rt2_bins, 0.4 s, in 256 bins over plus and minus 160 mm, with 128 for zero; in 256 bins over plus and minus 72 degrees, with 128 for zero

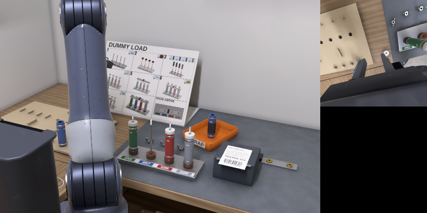R 434 255 142, 0 -1 -100, 0 -100 1, 44. Camera -504 -400 652, 84 36 -41, 40 -92 1

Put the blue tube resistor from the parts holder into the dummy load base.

0 92 185 127 129 128 128 152
